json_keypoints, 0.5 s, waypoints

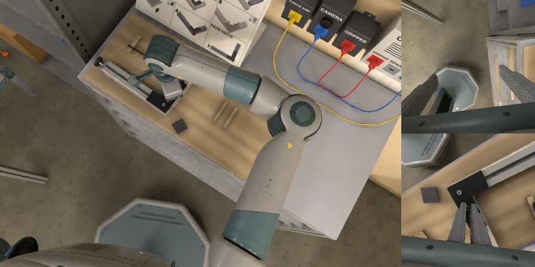R 581 -49 916, 0 0 -100, 88 47 0, 9. L 421 331 1040, 0 0 -100, 91 -42 0, 128. Base. Camera 240 -182 1867, 24 2 -97, 15 -99 1
{"right": {"points": [581.3, -48.9, 1036.0, 568.7, -56.1, 916.0, 594.1, -42.6, 916.0]}, "left": {"points": [421.6, 331.4, 1160.4, 488.2, 300.0, 1040.2, 354.3, 362.8, 1040.6]}, "base": [0.0, 0.0, 0.000]}

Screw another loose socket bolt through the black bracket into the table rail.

{"right": {"points": [581.8, -49.2, 1035.1, 571.6, -50.2, 915.1, 591.6, -49.3, 915.1]}, "left": {"points": [421.9, 331.7, 1160.1, 488.5, 300.3, 1039.9, 354.5, 363.2, 1040.4]}, "base": [-0.2, 0.2, 0.001]}
